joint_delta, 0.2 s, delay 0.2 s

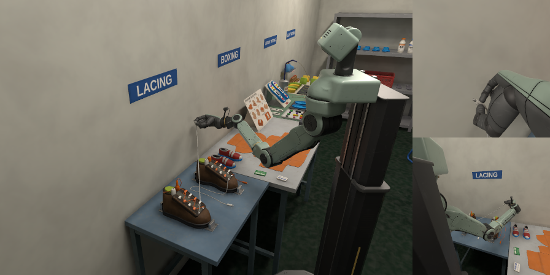R joints 63 37 72 63 -56 28, 615 -570 318, 91 39 -17, 38 -92 -6, 0, tips 23 42 130, 25 67 131, 8 54 75, -14 51 67. Torso joints 654. Base. Camera 508 1066 1002, 2 -90 -43, -100 -2 -1

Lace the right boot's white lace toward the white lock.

R467504600476474546500t501507497i501491494m500500501r500500501 B500500500
